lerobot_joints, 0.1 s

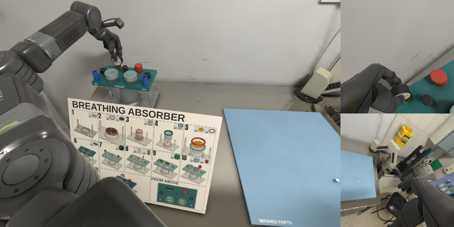R joints 121 66 -61 94 89 -114 28, 366 -386 483, 0 0 -100, 100 0 0, 96, tips 15 -12 123, 21 106 124, 4 106 125, -13 107 122, -28 104 102. L joints 93 87 -80 69 76 -66 17, 421 704 208, 1 -1 -100, -83 -55 0, 11, tips 15 -32 124, 24 -57 125, 8 -59 125, -10 -43 57, -22 -41 52. Torso joints 380. Base. Head 41 45. Camera 52 55 552, 53 46 -71, 66 -75 0
{"right_j1.pos": 121.5, "right_j2.pos": 65.6, "right_j3.pos": -60.6, "right_j4.pos": 94.4, "right_j5.pos": 89.4, "right_j6.pos": -114.3, "right_j7.pos": 28.0, "right_grip.pos": 100, "right_thumb_x.pos": 15.0, "right_thumb_y.pos": -12.1, "right_thumb_z.pos": 123.1, "right_index_x.pos": 21.1, "right_index_y.pos": 105.7, "right_index_z.pos": 124.2, "right_middle_x.pos": 4.0, "right_middle_y.pos": 106.3, "right_middle_z.pos": 125.3, "right_ring_x.pos": -12.5, "right_ring_y.pos": 106.7, "right_ring_z.pos": 121.6, "right_little_x.pos": -28.1, "right_little_y.pos": 104.4, "right_little_z.pos": 102.2, "left_j1.pos": 92.9, "left_j2.pos": 86.7, "left_j3.pos": -80.3, "left_j4.pos": 69.0, "left_j5.pos": 76.2, "left_j6.pos": -66.0, "left_j7.pos": 16.8, "left_grip.pos": 12, "left_thumb_x.pos": 15.3, "left_thumb_y.pos": -31.9, "left_thumb_z.pos": 123.6, "left_index_x.pos": 24.3, "left_index_y.pos": -57.4, "left_index_z.pos": 125.4, "left_middle_x.pos": 7.9, "left_middle_y.pos": -58.9, "left_middle_z.pos": 124.6, "left_ring_x.pos": -10.1, "left_ring_y.pos": -42.8, "left_ring_z.pos": 56.8, "left_little_x.pos": -21.5, "left_little_y.pos": -41.1, "left_little_z.pos": 51.6, "t1.pos": 379.8, "forward.pos": 0.0, "left.pos": 0.0, "turn_left.pos": 0.0, "pan.pos": 41.2, "tilt.pos": 45.1}

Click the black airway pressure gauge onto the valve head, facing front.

{"right_j1.pos": 121.5, "right_j2.pos": 65.6, "right_j3.pos": -60.6, "right_j4.pos": 94.4, "right_j5.pos": 89.4, "right_j6.pos": -114.4, "right_j7.pos": 28.0, "right_grip.pos": 100, "right_thumb_x.pos": 14.9, "right_thumb_y.pos": -12.0, "right_thumb_z.pos": 123.1, "right_index_x.pos": 21.1, "right_index_y.pos": 105.6, "right_index_z.pos": 124.3, "right_middle_x.pos": 3.9, "right_middle_y.pos": 106.3, "right_middle_z.pos": 125.3, "right_ring_x.pos": -12.6, "right_ring_y.pos": 106.7, "right_ring_z.pos": 121.6, "right_little_x.pos": -28.2, "right_little_y.pos": 104.3, "right_little_z.pos": 102.2, "left_j1.pos": 92.9, "left_j2.pos": 86.7, "left_j3.pos": -80.3, "left_j4.pos": 69.0, "left_j5.pos": 76.2, "left_j6.pos": -66.0, "left_j7.pos": 16.8, "left_grip.pos": 0, "left_thumb_x.pos": 22.2, "left_thumb_y.pos": -75.7, "left_thumb_z.pos": 97.9, "left_index_x.pos": 19.0, "left_index_y.pos": -32.1, "left_index_z.pos": 113.3, "left_middle_x.pos": 4.8, "left_middle_y.pos": -35.8, "left_middle_z.pos": 111.6, "left_ring_x.pos": -10.1, "left_ring_y.pos": -42.8, "left_ring_z.pos": 55.7, "left_little_x.pos": -21.5, "left_little_y.pos": -42.0, "left_little_z.pos": 51.5, "t1.pos": 379.7, "forward.pos": 0.0, "left.pos": 0.2, "turn_left.pos": 0.0, "pan.pos": 41.2, "tilt.pos": 45.1}
